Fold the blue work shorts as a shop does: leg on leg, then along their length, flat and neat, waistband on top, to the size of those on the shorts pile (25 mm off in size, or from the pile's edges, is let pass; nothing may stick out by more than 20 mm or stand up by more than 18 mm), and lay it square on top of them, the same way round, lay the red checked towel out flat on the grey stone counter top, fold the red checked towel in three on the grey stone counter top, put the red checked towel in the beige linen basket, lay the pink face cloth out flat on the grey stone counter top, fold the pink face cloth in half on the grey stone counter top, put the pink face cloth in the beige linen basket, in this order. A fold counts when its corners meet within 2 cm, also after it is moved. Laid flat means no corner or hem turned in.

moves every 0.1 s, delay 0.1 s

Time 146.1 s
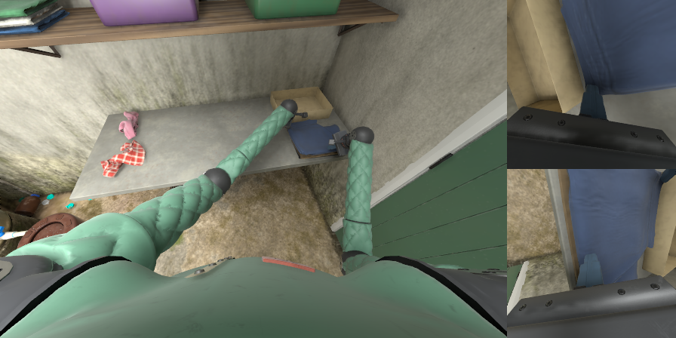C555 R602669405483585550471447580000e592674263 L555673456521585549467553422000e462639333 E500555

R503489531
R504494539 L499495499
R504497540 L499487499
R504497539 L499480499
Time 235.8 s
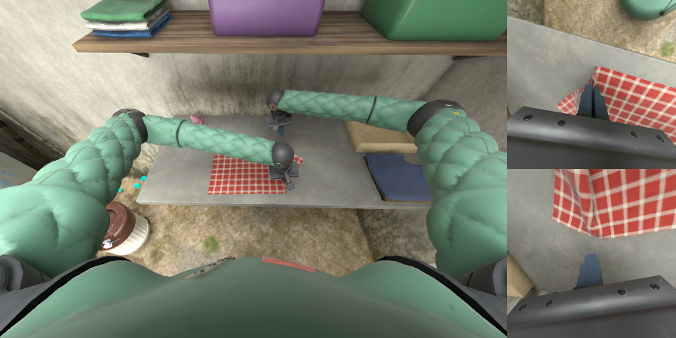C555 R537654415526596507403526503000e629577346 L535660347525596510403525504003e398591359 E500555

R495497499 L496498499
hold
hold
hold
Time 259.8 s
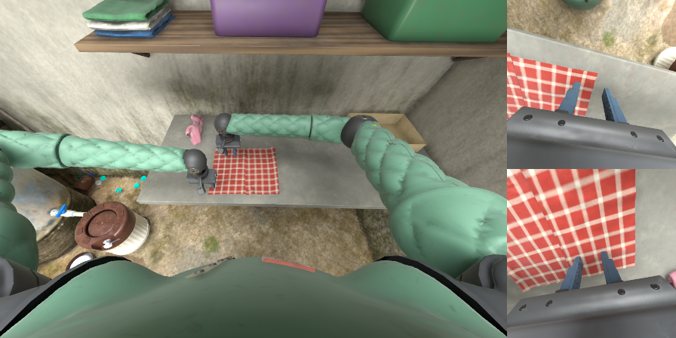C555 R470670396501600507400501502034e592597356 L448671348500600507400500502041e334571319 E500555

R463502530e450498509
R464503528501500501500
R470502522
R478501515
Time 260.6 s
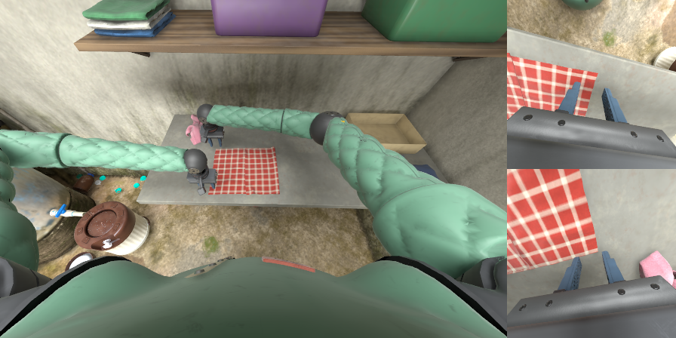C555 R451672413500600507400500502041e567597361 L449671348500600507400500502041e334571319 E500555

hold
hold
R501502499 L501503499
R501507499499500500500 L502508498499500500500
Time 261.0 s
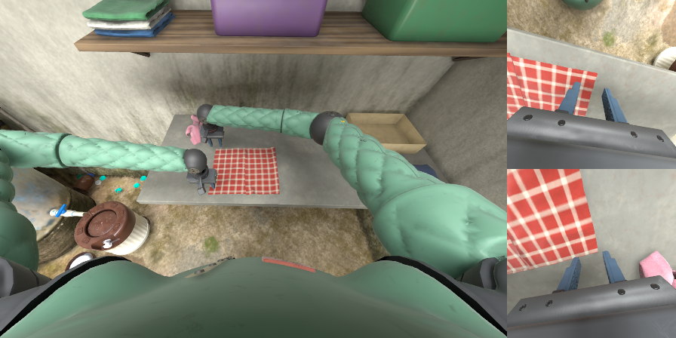C555 R451672413500600507400500502041e566597361 L448671348500600507400500502041e334571319 E500555

R502512499 L504514498
R503514500498500500503 L504518498498500500503
R503517500498500501500 L504519497
R502517499498500501500 L503518498499500500500
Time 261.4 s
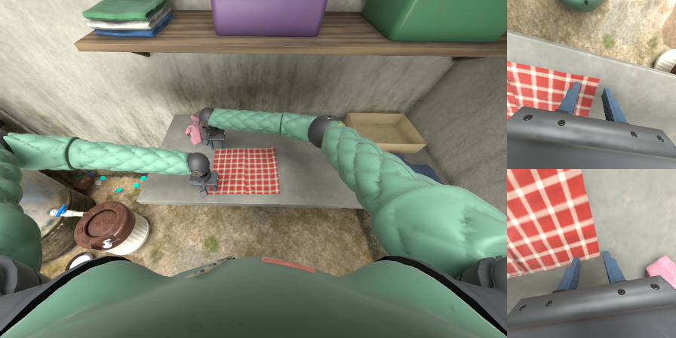C555 R451678413500600505400500502044e565599360 L449678348500600505400500502041e336575320 E500555

R502514499e489506497 L502515498499500501500e506506506
R501508499500500500494 L500510499499500501494
R501504499 L501505499500500500500
R502502499500500500489 L502502499500500500489
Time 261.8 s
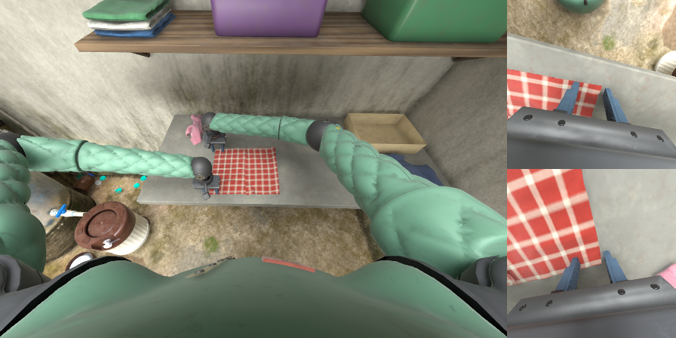C555 R451684413500600503400500502044e564602358 L450684347500600503400500502039e338578322 E500555

hold
R502501500500500500495 L502502499500500501495
R503501499 L503502499
R503501499500500501495 L502502499500500500495
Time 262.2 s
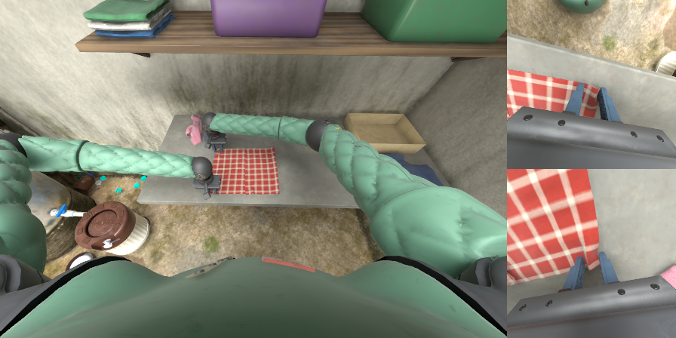C555 R452685414500600503400500502028e564602359 L450685348500600503400500502028e338578323 E500555

R504501499 L503502499
R504501499501500500495 L503502499501500501496
R504501499 L503502499
R503501499500500501496 L503502499500500501495
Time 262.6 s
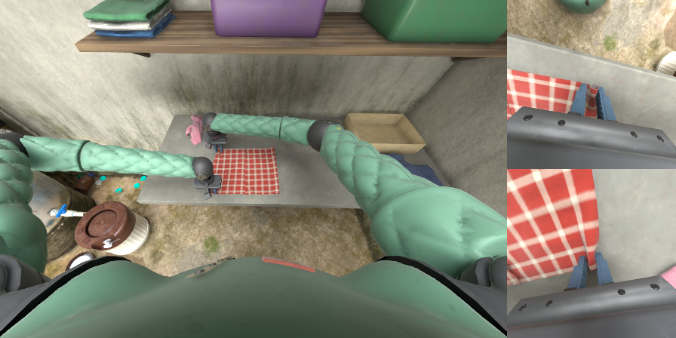C555 R453684414500600504400500502017e565603359 L451684348500600504400500502018e339579323 E500555

R504501499
R504501499500500500496 L503502499500500500497
R504501499 L504502499
R504501499500500500496 L503502499501500501496
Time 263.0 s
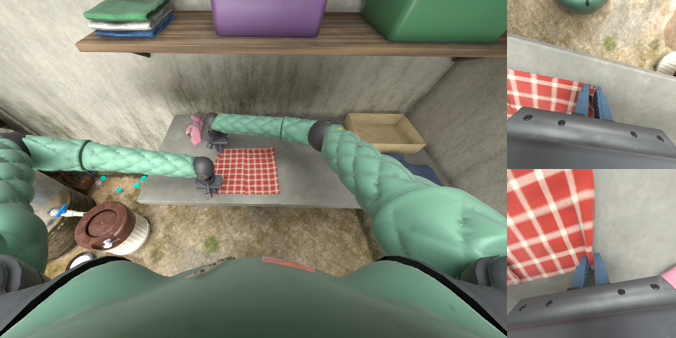C555 R454684414500600504400500502011e566603359 L452684348500600503400500502010e340579324 E500555

L503502499
R504501499500500500495 L504502499500500500495
R504501499 L504502499500500500495
R504501499 L503502498
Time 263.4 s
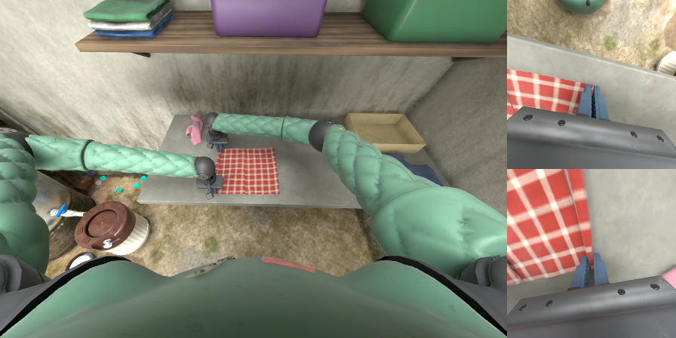C555 R455684414500600503400500502009e567603359 L453684348500600503400500503003e341579325 E500555

R504501499 L503502498
R504501499 L503502498
L503502498500500500490
hold
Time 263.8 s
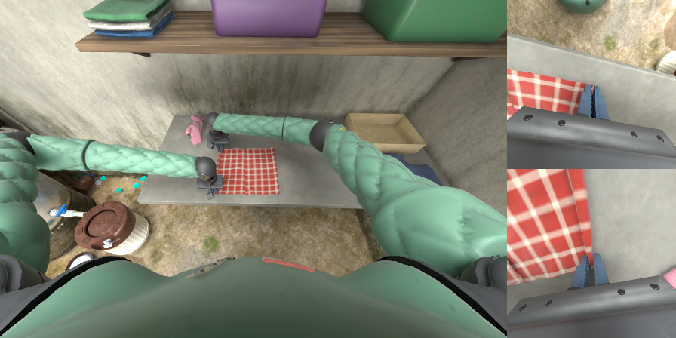C555 R455684414500600503400500502009e568603358 L454684348500600504400499503003e341580325 E500555

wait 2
R502500499 L501501498
R503499499 L501500498
R502498499
R502497499 L502498498
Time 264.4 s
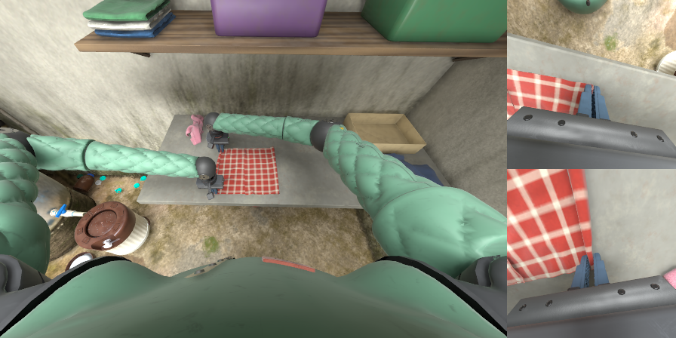C555 R455684414500600503400500502009e568603358 L454684348500600504400500503003e341580325 E500555

R503493499501501501500 L503494498503499501500
R505488499502501502500 L505489499506499501500
R508483499503500503500 L509484499507500502500e506498507
R511480498503500504500 L512481499507500504500e509496513
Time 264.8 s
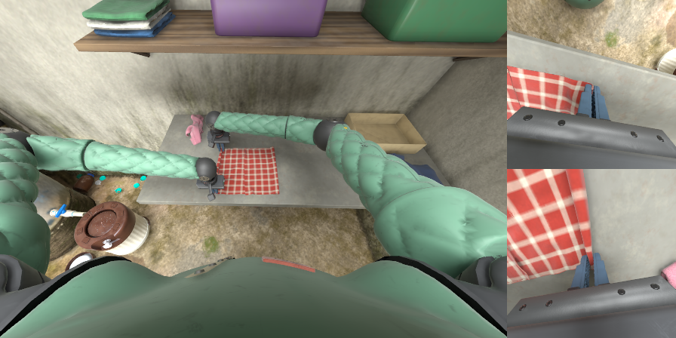C555 R457681413498600505400498503010e570602358 L455681347499600509400499502003e341580324 E500555

R515479499501500504500 L515479498504500505500e513496517
R516481499500500504500 L516481499501500504500e516496518
R517482500500500504500 L517482499500500504500
R517483499500500503500e517495499 L517483500500499504500
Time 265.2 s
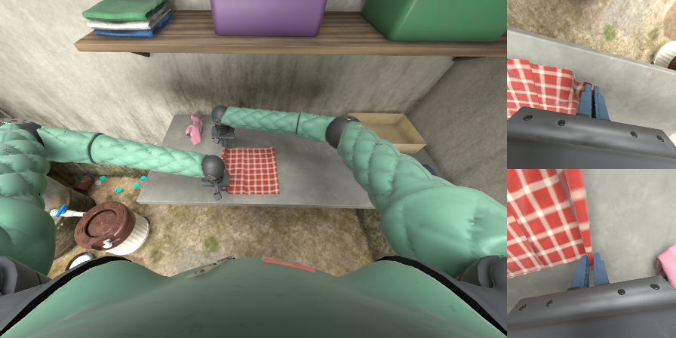C555 R463673413492599508400492502010e580599358 L461673347493599514400493501003e346578331 E500555

R518483499500500503500e518494499 L518483500500499503500
R519484499500500503500e519497497 L519484499500500503500
R520485499500499504500e519499496 L519485498500500504500
R520485500500499504500e520498495 L520486499500500504500
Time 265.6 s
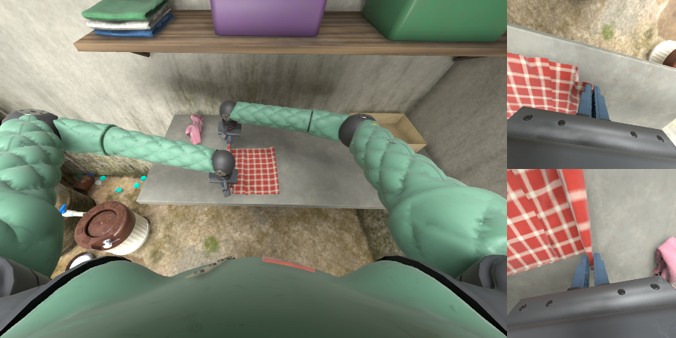C555 R470666413488599508401487502010e591597357 L469666347488598514401488501003e354577339 E500555

R521486500500500505500e520499495 L520487500500500505500
R520487499500500505500 L520487499500500506500
R521487499500500505500 L521487499500499506500
R521488499500500505500 L521488499500499505500
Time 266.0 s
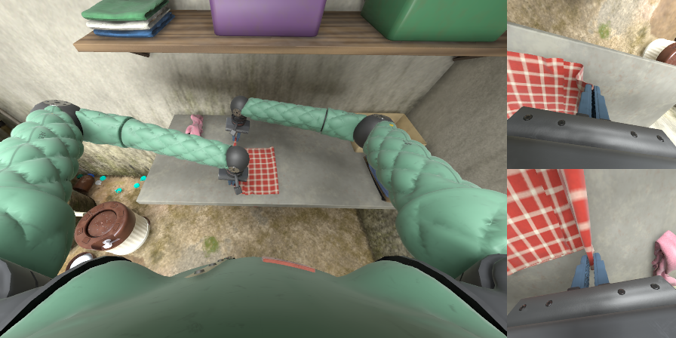C555 R479661413480598508402480502010e602595354 L477661347480597514402480501003e366576347 E500555

R521490499500500506500 L521490499500500505500
R520491499500500506500 L521491499500500505500e530497518
R514495499 L514495499e520498511
L505498499
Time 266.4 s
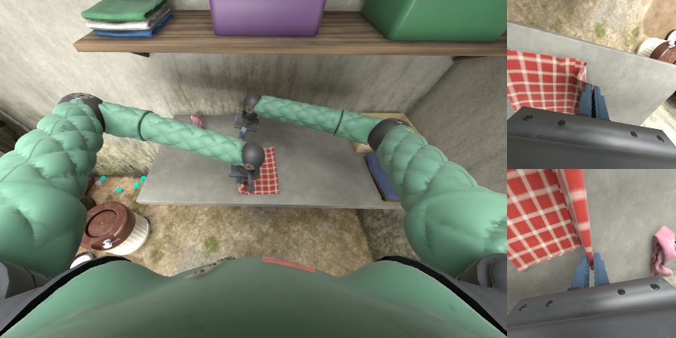C555 R487657413473596508404472502010e612596349 L485657347473595514404473500003e378575355 E500555

hold
hold
hold
hold
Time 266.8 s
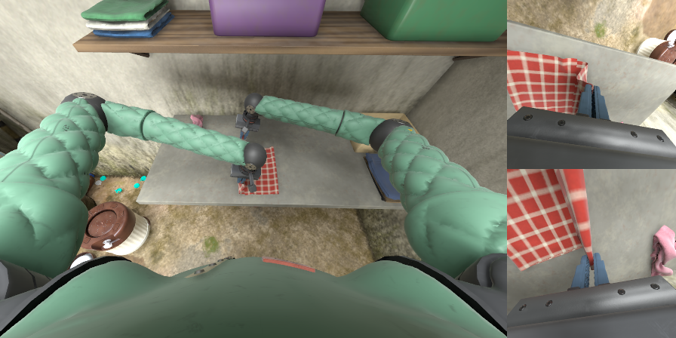C555 R487657413473596508404472502010e614596348 L486657347473595514404473500003e380575356 E500555

hold
R500498499 L501498499501500501500
hold
L500499499
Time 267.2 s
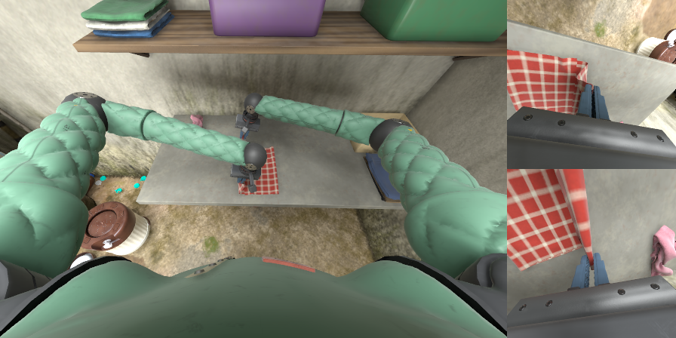C555 R487657413473596508404472502010e613596349 L486657347473595515404473500003e380575356 E500555

hold
hold
R509499499500500502500 L510499499500500502500
R519500499500500505500 L519500499500500505500
R525503500500500506500 L524503499500500506500
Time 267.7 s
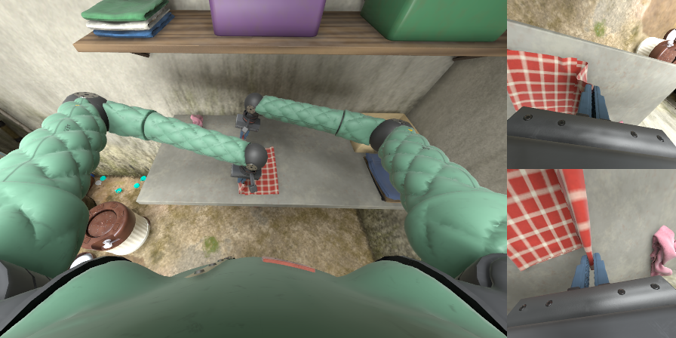C555 R487657413472596508404472501010e615596348 L486657347473595515404472500003e383576357 E500555

R525506500500499506500 L524506500500499506500
R521508499500499505500e516506488 L522508499500499505500
R518509499500500505500 L520509499500500505500e533505510
R517510500500500505500 L518510499500500505500e535495512
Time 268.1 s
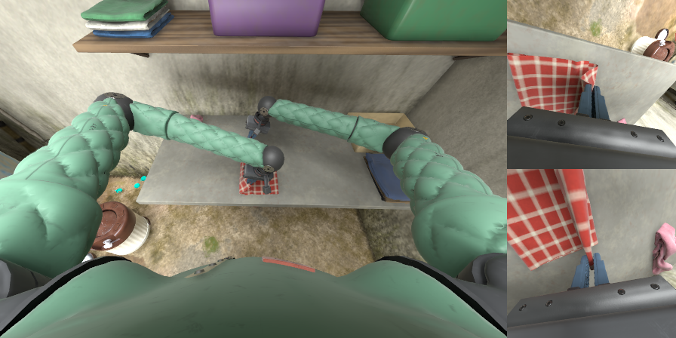C555 R498660413463593508407463501010e624598341 L496660347464592514407463499003e397580362 E500555

R517511499500500505500 L518511499500500505500e537489513
R518511500501500505500 L518511500501500505500e535494510
R518513499501500505500 L518512499500499505500e532504506
R517513499500500505500 L517513499500499505500e533500506
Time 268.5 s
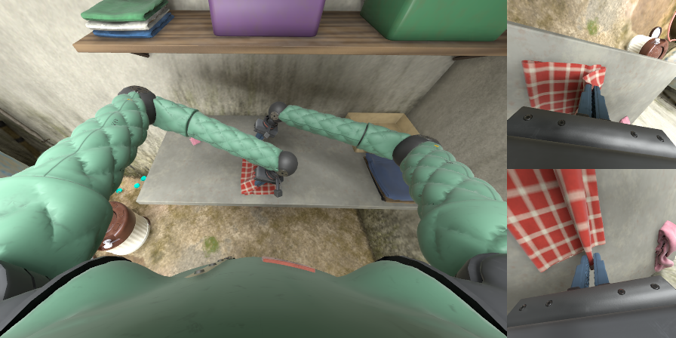C555 R506665413456590508410456501010e632602335 L505665347456589515410456499003e413577367 E500555

R515514499500500505500 L515514499500500505500e535492507
R515514500500500505500 L515514499500500505500e534498504
R514515499500500505500 L515515499500500505500e530507501
R513516499500500506500 L514516499500500505500
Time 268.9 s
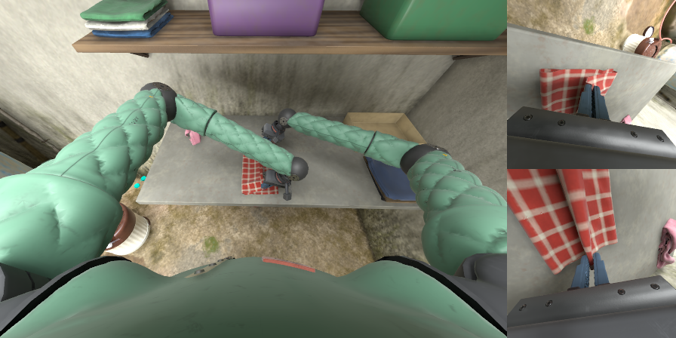C555 R513672413449586508414449500010e637605328 L512672347449585514414449498003e428576369 E500555

R513516499501500506500 L513516499501500505500
R510512500501500505500 L510513499501499504500
R507509499500500503500 L507509499500499503500
R502504499 L503504499500500502500
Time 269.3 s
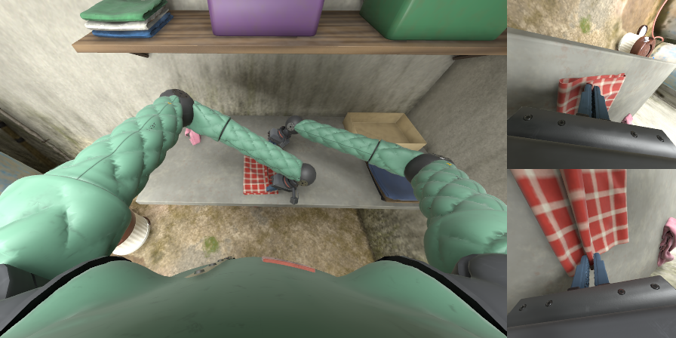C555 R519679413442581508419442500009e640610322 L517679347443581514418443497003e438581368 E500555

R500500499
hold
hold
hold
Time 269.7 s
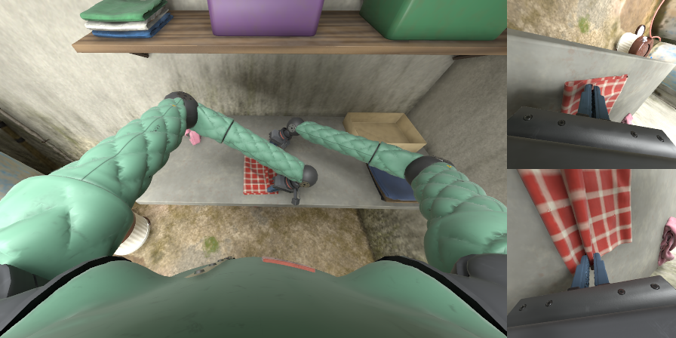C555 R520680413441581508419441500009e640610321 L518680347442580514419441497003e441582368 E500555

hold
L499498499
R499499499 L498498500
hold
hold
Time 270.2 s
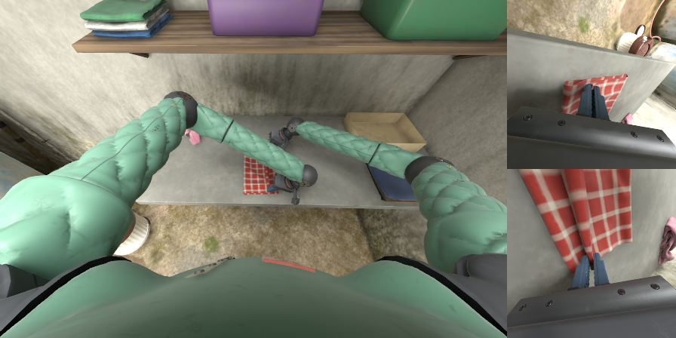C555 R520680413441581508419441500009e640610321 L518680347442580514419441497003e440582368 E500555

hold
R501499499 L498499495
R503499500 L498500493
L499500494
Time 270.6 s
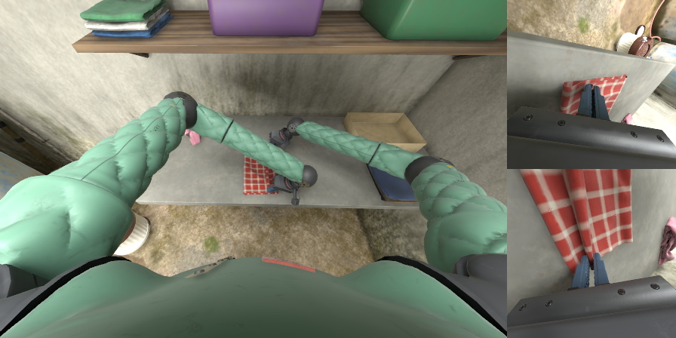C555 R520680413441581508419441500009e640610321 L518680347442580514419441497003e440582368 E500555

R500498500500500500510 L499499496500500500513
R499498500501500500506
hold
R499499500500500500500
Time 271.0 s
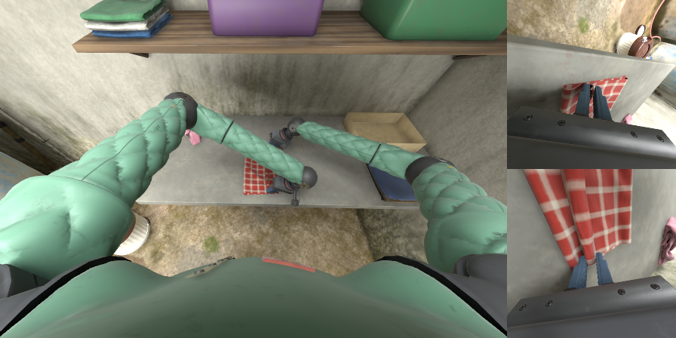C555 R521680413441580508419441500020e640610321 L518681345442580514419441497016e440583367 E500555

R499499499
hold
R499498499500500500514 L499498499500500500514
R498497499 L497497499
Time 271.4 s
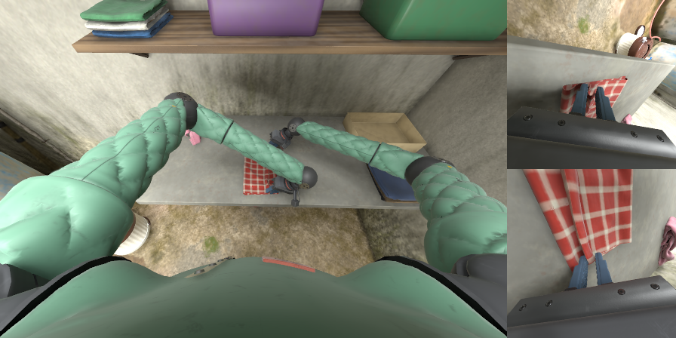C555 R521681414441580508419441500015e640611321 L518681345441580514419441497025e440583367 E500555

R497496498500500500526 L495496499500500499513
R495495499 L493495499
R494497499500500499500 L493496499500500500500
R493496499 L493495499
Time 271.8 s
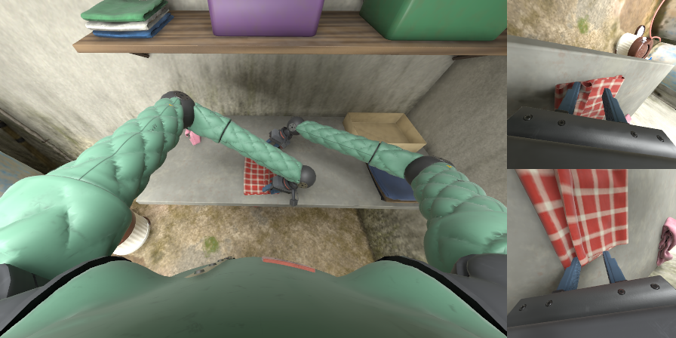C555 R519679414441580508419441500041e640610322 L516679345442580514419442497042e438582368 E500555

R493494499 L494494499
L496496499
hold
hold
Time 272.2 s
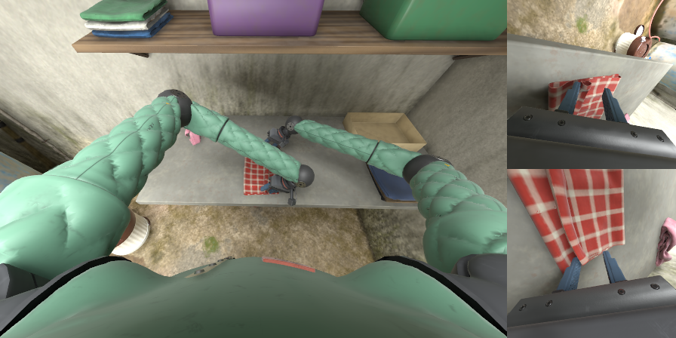C555 R517678413441581508419441500041e639610322 L514678345442580514419441497042e436581368 E500555

hold
hold
hold
R498498499
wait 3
